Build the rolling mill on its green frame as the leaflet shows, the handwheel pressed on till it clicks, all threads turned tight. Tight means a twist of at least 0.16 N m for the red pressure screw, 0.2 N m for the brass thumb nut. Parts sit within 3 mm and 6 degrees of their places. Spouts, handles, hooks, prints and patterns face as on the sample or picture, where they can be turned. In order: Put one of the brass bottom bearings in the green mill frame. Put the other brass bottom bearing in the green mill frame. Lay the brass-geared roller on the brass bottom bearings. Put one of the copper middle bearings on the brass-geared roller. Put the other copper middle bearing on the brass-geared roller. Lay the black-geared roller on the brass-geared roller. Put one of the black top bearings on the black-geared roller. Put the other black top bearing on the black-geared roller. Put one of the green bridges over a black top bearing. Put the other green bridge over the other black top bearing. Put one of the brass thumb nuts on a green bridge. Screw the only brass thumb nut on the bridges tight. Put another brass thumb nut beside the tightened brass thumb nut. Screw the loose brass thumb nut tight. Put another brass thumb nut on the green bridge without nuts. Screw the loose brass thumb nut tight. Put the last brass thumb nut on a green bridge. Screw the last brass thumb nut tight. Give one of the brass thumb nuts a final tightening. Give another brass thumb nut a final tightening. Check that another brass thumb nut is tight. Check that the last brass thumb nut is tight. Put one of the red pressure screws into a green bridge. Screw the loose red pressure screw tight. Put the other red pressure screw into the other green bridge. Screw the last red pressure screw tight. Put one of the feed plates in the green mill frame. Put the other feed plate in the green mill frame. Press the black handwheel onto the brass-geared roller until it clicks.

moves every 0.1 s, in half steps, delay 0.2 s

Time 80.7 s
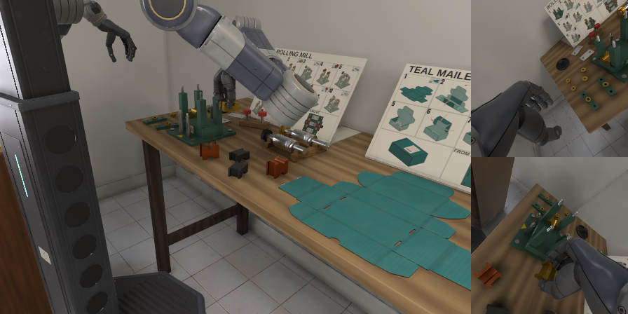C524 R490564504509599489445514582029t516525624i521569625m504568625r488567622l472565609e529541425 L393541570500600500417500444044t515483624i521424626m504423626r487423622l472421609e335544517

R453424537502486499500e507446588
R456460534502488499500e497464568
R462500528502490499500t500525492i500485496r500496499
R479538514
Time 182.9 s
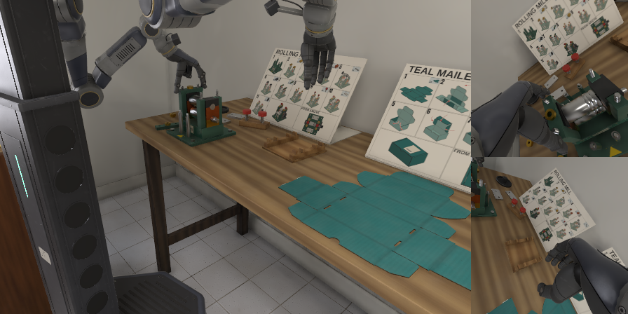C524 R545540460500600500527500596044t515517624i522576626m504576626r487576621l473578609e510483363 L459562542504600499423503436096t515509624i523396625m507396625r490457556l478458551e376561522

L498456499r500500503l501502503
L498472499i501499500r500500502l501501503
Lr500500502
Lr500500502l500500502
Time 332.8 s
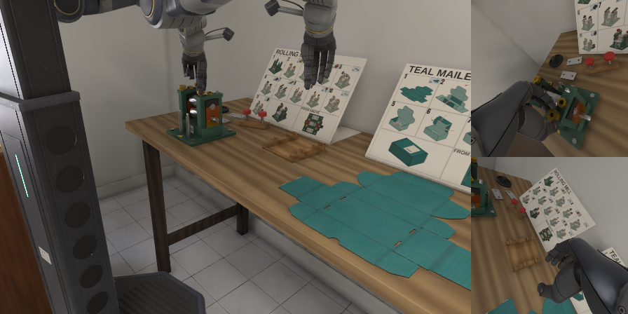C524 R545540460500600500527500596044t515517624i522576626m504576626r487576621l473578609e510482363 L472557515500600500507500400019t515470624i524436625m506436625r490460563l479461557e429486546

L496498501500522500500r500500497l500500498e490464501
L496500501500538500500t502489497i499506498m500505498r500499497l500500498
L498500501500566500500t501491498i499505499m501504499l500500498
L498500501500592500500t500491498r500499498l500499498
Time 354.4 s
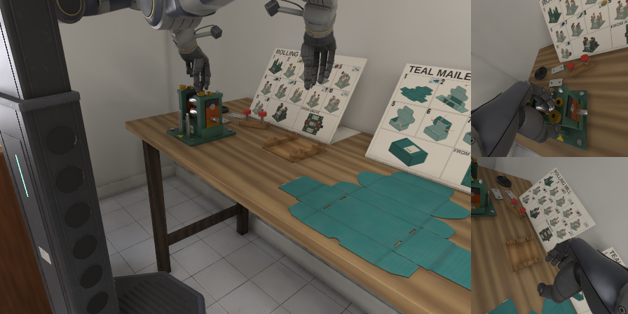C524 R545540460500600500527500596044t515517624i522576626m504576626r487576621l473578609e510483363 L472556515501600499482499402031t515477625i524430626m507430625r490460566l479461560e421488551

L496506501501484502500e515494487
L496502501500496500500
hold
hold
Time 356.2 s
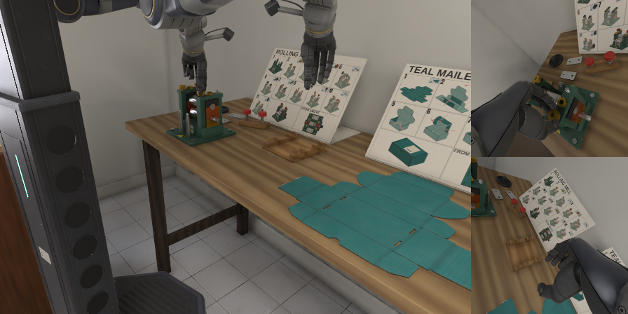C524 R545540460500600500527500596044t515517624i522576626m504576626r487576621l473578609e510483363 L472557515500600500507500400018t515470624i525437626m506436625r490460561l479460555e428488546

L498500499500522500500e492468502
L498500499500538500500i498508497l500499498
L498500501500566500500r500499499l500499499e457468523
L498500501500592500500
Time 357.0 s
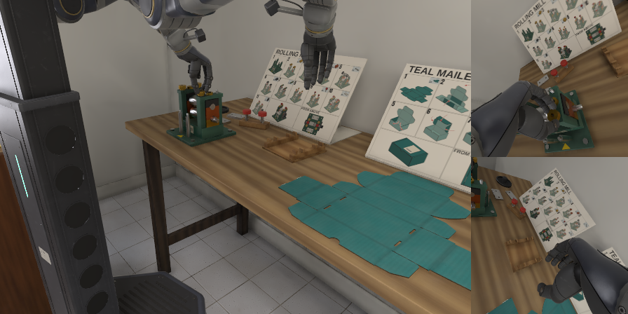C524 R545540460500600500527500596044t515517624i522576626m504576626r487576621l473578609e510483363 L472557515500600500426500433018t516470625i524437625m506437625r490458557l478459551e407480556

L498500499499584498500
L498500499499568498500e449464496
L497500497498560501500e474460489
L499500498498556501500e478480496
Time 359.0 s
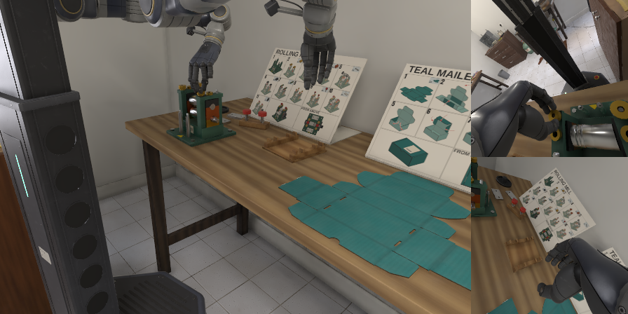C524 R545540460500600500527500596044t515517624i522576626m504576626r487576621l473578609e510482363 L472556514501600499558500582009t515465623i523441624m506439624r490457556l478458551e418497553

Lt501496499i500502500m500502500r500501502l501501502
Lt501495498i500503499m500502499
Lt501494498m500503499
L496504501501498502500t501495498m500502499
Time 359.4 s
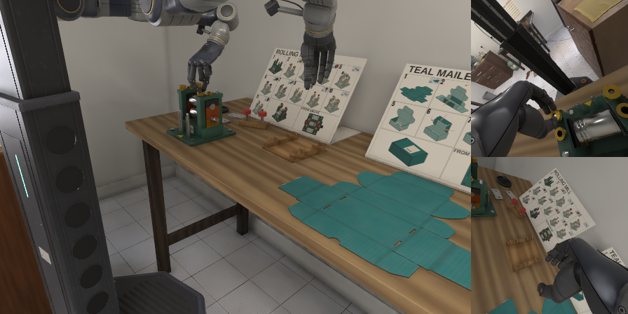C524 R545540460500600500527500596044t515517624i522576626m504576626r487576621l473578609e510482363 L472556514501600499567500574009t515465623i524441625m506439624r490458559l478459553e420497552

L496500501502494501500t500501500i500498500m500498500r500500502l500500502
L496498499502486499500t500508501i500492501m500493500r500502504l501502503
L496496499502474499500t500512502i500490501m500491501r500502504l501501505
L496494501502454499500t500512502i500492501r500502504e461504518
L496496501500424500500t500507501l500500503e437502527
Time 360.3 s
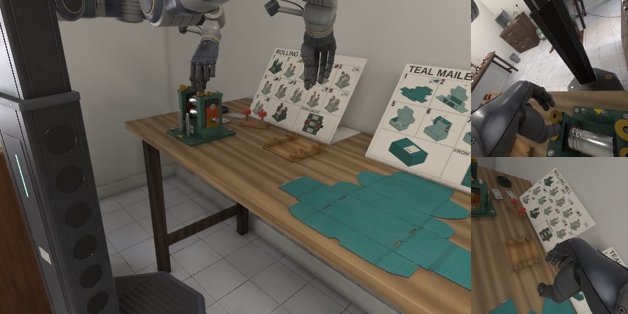C524 R545540460500600500527500596044t515517624i522576626m504576626r487576621l473578609e510482363 L472556515500600500505500600031t515477625i524430625m506430625r490460565l479461559e400499559

L498500499499400498500e421464507
L498498499499412498500e446436501
L498500499500420500500e475412495
L498500501500430500500e500400485
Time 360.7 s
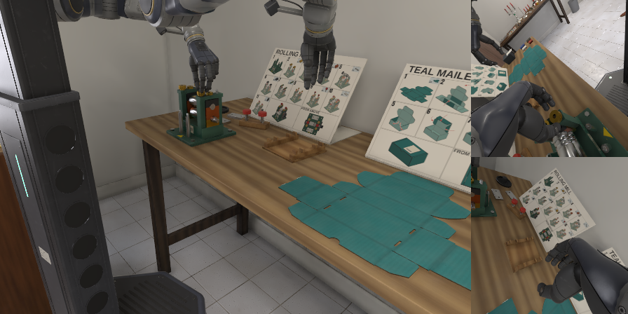C524 R545540460500600500527500596044t515517624i522576626m504576626r487576621l473578609e510482363 L472556515500600500434500575031t515476625i524430625m506430625r490460566l479461559e384490561

L498500499499444498500
L499498498499452498500e520428482
L497498497500452500500e514470492
L497500497498450501500e502526508
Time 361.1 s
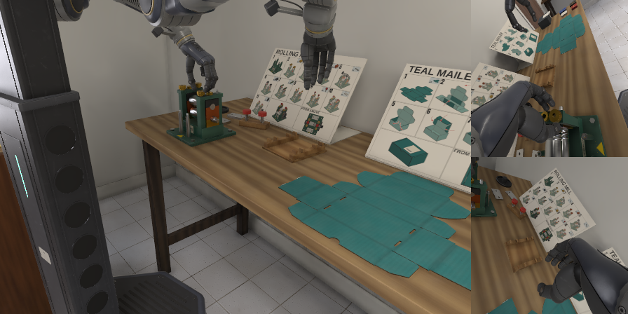C524 R545540460500600500527500596044t515517624i522576626m504576626r487576621l473578609e510482363 L472556515500600500407500536031t515476625i524430625m506430625r490460566l479461559e386471558

L498500499500438500500e507560517
L499498502500426500500
L501496502501414498500
L502498499501402498500e593538495
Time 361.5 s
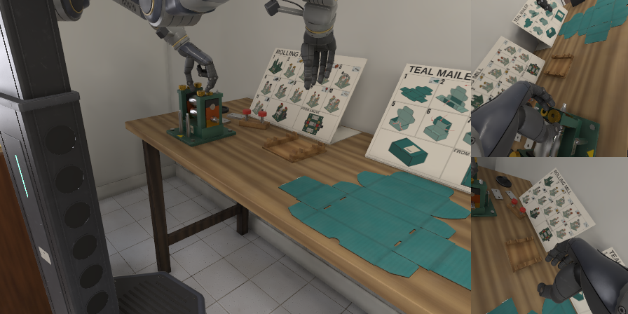C524 R545540460500600500527500596044t515517624i522576626m504576626r487576621l473578609e510482363 L471556514499600500400499494031t515476625i524430625m506430625r490460566l479461559e388479560

L501498498500396500500
L500498500500394500500e620528469
L498500501501392502500
L496500499501392504500e606498450
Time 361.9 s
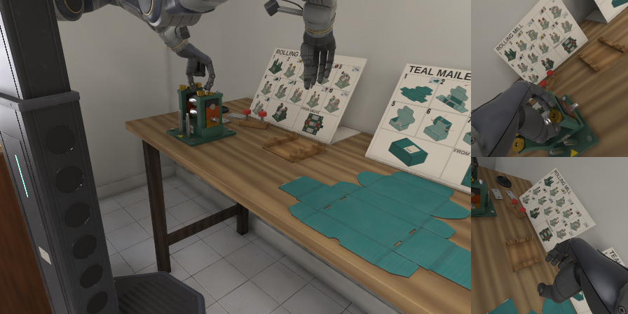C524 R545540460500600500527500596044t515517624i522576626m504576626r487576621l473578609e510482363 L472556514501600499430499429031t515476625i524430625m506430625r490460566l479461559e410487557

L495504497501406502500e587462447
L498508499502434501500e558464458
L496510499501462502500e532480474
L496504499500484500500
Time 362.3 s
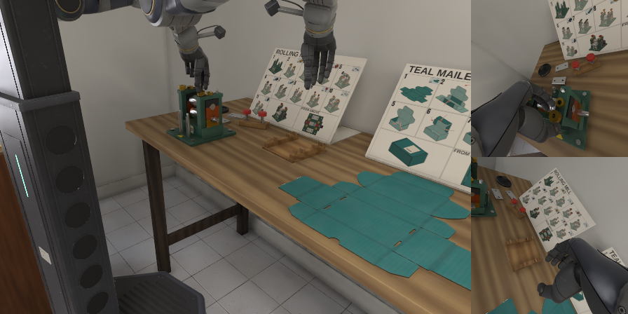C524 R545540460500600500527500596044t515517624i522576626m504576626r487576621l473578609e510482363 L472556515501600500495500400031t515476625i524430625m506430625r490460566l479461559e428484547

L496500501500496500500
hold
L498500499
hold
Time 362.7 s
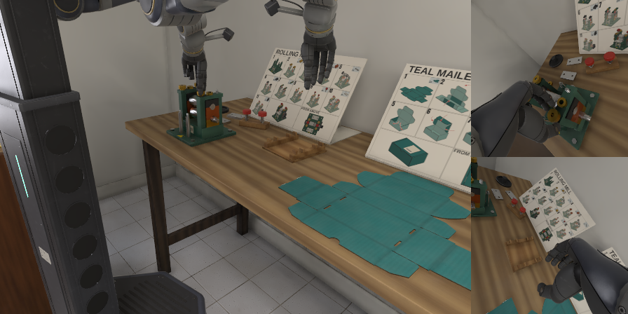C524 R545540460500600500527500596044t515517624i522576626m504576626r487576621l473578609e510482363 L472557515500600500507500400031t515476625i524430625m506430625r490460566l479461559e429483545

Lt500496500i500504500m500504500
Lt500494500i500505500m500505500
Li500505500m500505500
Lt500495500i500506500m500505500
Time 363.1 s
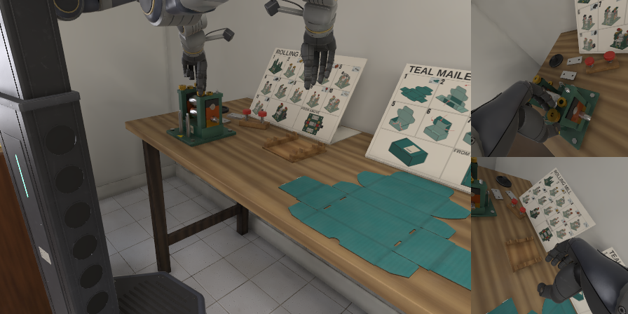C524 R545540460500600500527500596044t515517624i522576626m504576626r487576621l473578609e510482363 L472557514500600500507500400027t515474625i524432626m506432625r490460566l479461559e429483545

Lt500500499i500506500m500501500
Lt500495498i500502499m500502499
Lt501489497i499503498m500505498r500500498l500500498
Li499503498r500500497l501500497
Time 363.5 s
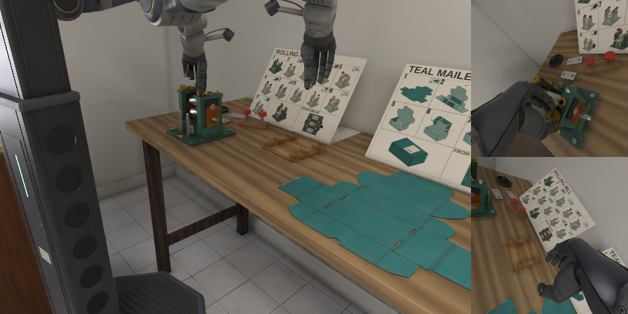C524 R545540460500600500527500596044t515517624i522576626m504576626r487576621l473578609e510482363 L472557515500600500507500400021t515472624i524437626m506435626r490460566l479461559e429483545

Li499504499r500500497
Li499505499m499505498r500500497l501499497e497514505
Lr500500497e496532507
Lt501490498m500506498r500500497l500500498e493540511
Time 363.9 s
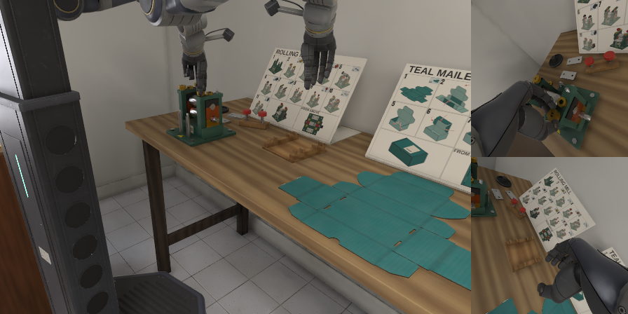C524 R545540460500600500527500596044t515517624i522576626m504576626r487576621l473578609e510482363 L472557514500600500507500400019t515470624i524436625m506436626r490460562l479461556e429484546

L498498501500502500500t501490497r500500497l500500498
L498498499500506500500t501489497i499505498l500500498
L498500499500516500500r500499498l500499498
L498500501500528500500i499506498m499506497r500499498
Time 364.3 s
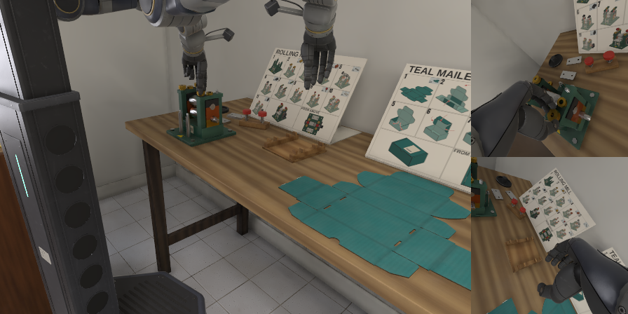C524 R545540460500600500527500596044t515517624i522576626m504576626r487576621l473578609e510482363 L472557514500600500505500400019t515470624i524436625m507436626r490460559l479460553e428489547

L498498501499552498500l500499499
L498500501499580498500t500488497r500499499l500499499
L498500501500598500500e423464535
L498498501502602499500r499499499
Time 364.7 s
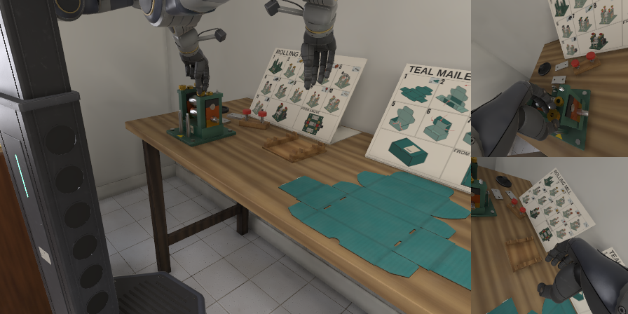C524 R545540460500600500527500596044t515517624i522576626m504576626r487576621l473578609e510482363 L472558515500600499466499406018t516470624i524437625m506437625r490459557l478459552e420486552

L498498499499604498500t500486496r499499499e392466530
L498500499500604500500
L498500501499592498500r500499499e409464508
L498500499499576498500
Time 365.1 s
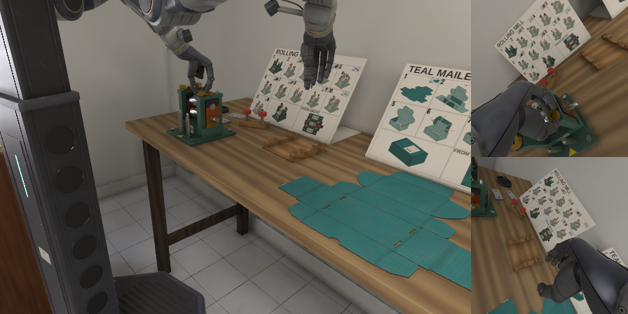C524 R545540460500600500527500596044t515517624i522576626m504576626r487576621l473578609e510482363 L472558515499600500409499458018t516470624i524437625m506437625r490458556l478458551e399478558

L498500499498564501500
L500500500498558501500e475466493
L500498500499554498500e480488497
L500498500499550498500e484504503
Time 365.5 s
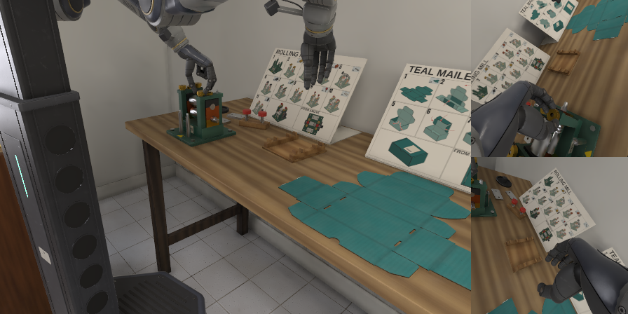C524 R545540460500600500527500596044t515517624i522576626m504576626r487576621l473578609e510482363 L471558515499600500400499508018t516470624i524437625m506436625r490457556l478458551e389469557

L500500500499548498500
L500500500499548498500
L499500498500556500500
L499500498500566500500t498487496
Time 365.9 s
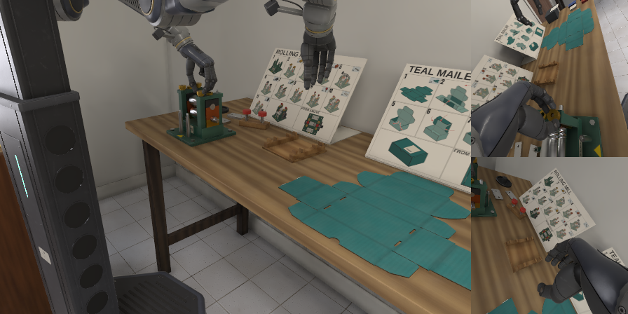C524 R545540460500600500527500596044t515517624i522576626m504576626r487576621l473578609e510482363 L471558515500600500410500543018t516470624i524437625m506437624r490457556l478458551e385475559

L499498498500574500500e519582509
Re503500503 L499500498500586500500
L499500496500598500500e572548495
L499504496500604500500t498495499i499504499m501502500r500500501
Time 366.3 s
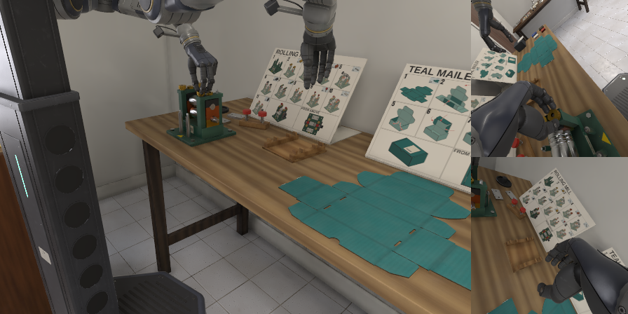C524 R545540460500600500527500596044t515517624i522576626m504576626r487576621l473578609e510481363 L472557515500600500438500579016t516468624i524437625m506438624r490457556l478458551e385490561

L499506496501606502500t501498500i500501500m501501500r500500502l501501501e599520481
L497506497501606502500t501498500i500501500m500501500r500501503l501501502
L498506499501604502500t500497499m500502499e597502467
L496506499501590502500t500496499i500502500
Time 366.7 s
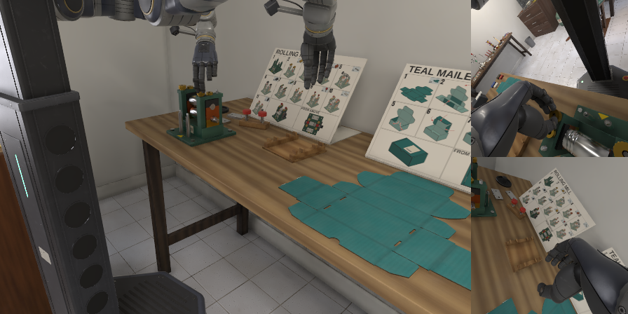C524 R545540460500600500527500596044t515517624i522576626m504576626r487576621l473578609e510482363 L472557515501600500510500599010t516465623i523439624m506439624r490457557l479459552e402497559

L496506499502572501500t499495498m500503499r500500499e564492471
L496506499502542501500t499494498i499503499r500499499l500499499
Lt499492498i499504499m500504499r500499498
L496506499501504502500l500499499
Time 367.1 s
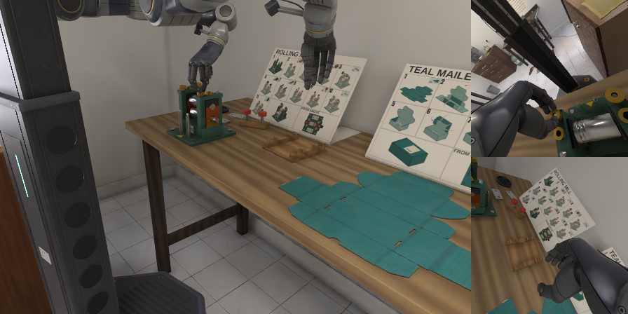C524 R545540460500600500527500596044t515517624i522576626m504576626r487576621l473578609e510482363 L472557514501600500566500575010t517464623i524439625m506439624r490458558l479459553e420496552

Ll500500499
hold
L496506499
Le499518498
Le498534499
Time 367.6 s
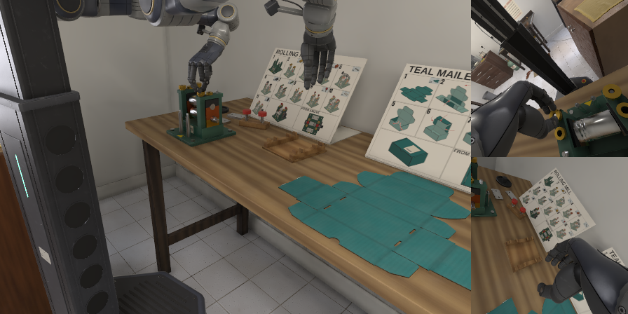C524 R545540460500600500527500596044t515517624i522576626m504576626r487576621l473578609e510482363 L472557514500600499567501574009t517464623i523440625m506439625r490457557l478458551e421496552

L496506499502500499500r500499499e498536499
L496504499502498499500t499495498i500501499m500502498r499500500l500500501
L496500499501494502500t499503500i500496500m500497500r500502503l500500503
L496498499501482502500t499510501i500491501m500492501r500502507l501502506e489498505
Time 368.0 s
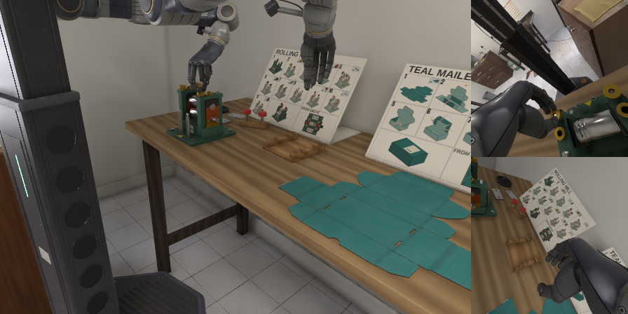C524 R545540460500600500527500596044t515517624i522576626m504576626r487576621l473578609e510482363 L472557514501600499567500574009t517464623i523440624m506439625r490457556l478459551e420501552

L496494499502470499500t499512501i500490501m500491501r500501505l501501504
L494496502502446499500t499512502m500494501e456500521
L494498502500416500500t499505500r500500502l500500502
L496498501500400500500t500501500
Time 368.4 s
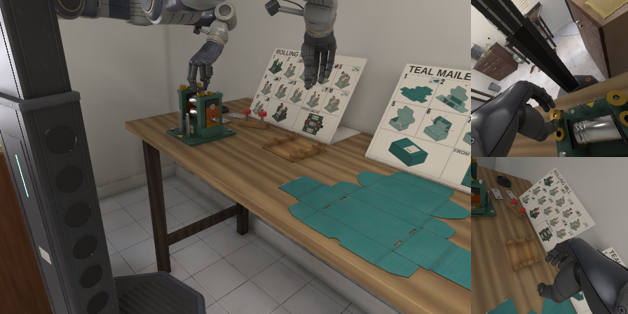C524 R545540460500600500527500596044t515517624i522576626m504576626r487576621l473578609e510481363 L472556514500600500557500582024t515472624i523432625m507432625r490459562l479460556e417501553

L496498499500396500500r500500502
L496500499500396500500r500500502l500500501
L498498499499396498500e407494511
L498498499499402498500r500501501l501501501
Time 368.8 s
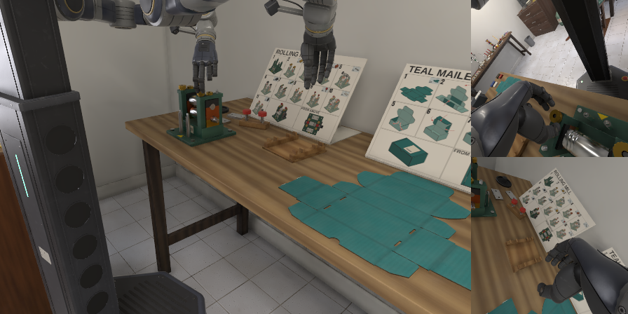C524 R545540460500600500527500596044t515517624i522576626m504576626r487576621l473578609e510482363 L472556515500600501480499598031t515476624i523430625m507430626r490459564l478460558e393505560

L498498499499412498500e447442505
Re503498503 L499500498500420500500e476392503
L500500500500432500500e499378496
L500498500499444498500e515396487
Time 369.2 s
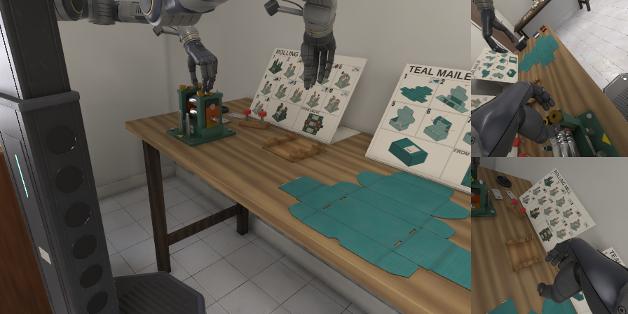C524 R545540460500600500527500596044t515517624i522576626m504576626r487576621l473578609e510482363 L471556515500600501421499561031t515476624i523430625m507430626r490460566l479461559e382491561

L497500497498448499500e522420483
L497498497498448499500
L498498499498444501500
L498500499500438500500
